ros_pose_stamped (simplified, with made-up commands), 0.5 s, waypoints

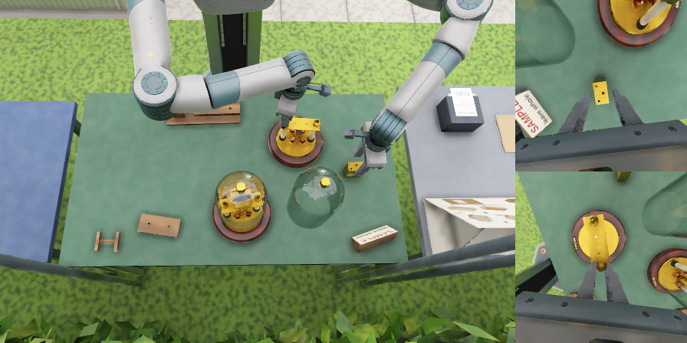R 472 110 169, 1 0 -100, 88 -48 1, 19. L 619 330 93, 1 0 -100, -99 13 -1, 52. Base. Camera 987 -85 1189, -33 8 -94, 14 99 3
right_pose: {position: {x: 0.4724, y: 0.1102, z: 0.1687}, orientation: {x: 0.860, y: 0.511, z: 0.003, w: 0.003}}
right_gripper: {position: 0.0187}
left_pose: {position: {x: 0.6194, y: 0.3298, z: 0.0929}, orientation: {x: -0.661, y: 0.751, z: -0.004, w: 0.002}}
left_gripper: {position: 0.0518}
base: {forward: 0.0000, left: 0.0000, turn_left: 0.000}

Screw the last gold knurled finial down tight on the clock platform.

right_pose: {position: {x: 0.4724, y: 0.1107, z: 0.1686}, orientation: {x: 0.997, y: -0.072, z: 0.001, w: 0.004}}
right_gripper: {position: 0.0000}
left_pose: {position: {x: 0.6194, y: 0.3299, z: 0.0929}, orientation: {x: -0.661, y: 0.751, z: -0.004, w: 0.002}}
base: {forward: -0.0001, left: 0.0001, turn_left: 0.000}
